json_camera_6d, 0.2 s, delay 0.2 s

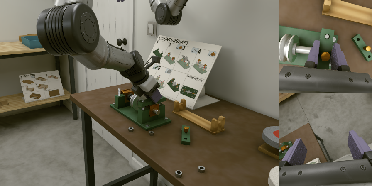R -108 -517 1356, -75 67 1, -27 -33 91, 94. L 53 12 934, 48 63 61, 58 29 -76, 27. Base. Camera 437, 2 -94 -34
{"right": {"position": [-0.108, -0.517, 1.356], "rotation": [-0.608, -0.671, -0.425, -0.273, -0.326, 0.905], "gripper": 0.094}, "left": {"position": [0.053, 0.012, 0.934], "rotation": [0.655, -0.720, 0.230, 0.585, 0.289, -0.758], "gripper": 0.027}, "base": [0.000, 0.000, 0.000]}

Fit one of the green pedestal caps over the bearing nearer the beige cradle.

{"right": {"position": [-0.108, -0.517, 1.356], "rotation": [-0.608, -0.671, -0.424, -0.273, -0.325, 0.905], "gripper": 0.094}, "left": {"position": [0.052, 0.017, 0.937], "rotation": [0.654, -0.721, 0.231, 0.585, 0.287, -0.758], "gripper": 0.000}, "base": [0.000, 0.000, 0.000]}
